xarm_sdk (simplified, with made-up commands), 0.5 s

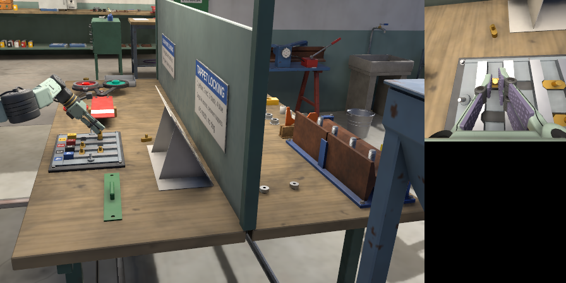R 779 273 80, 64 8 -76, 2 -100 -9, 11. Base. Camera 827 -1459 675, 23 90 -36, 97 -24 3
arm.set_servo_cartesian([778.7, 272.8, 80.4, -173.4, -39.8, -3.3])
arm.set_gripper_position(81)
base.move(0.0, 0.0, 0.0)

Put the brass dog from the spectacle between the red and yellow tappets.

arm.set_servo_cartesian([778.4, 272.6, 76.1, -173.4, -39.8, -3.7])
arm.set_gripper_position(0)
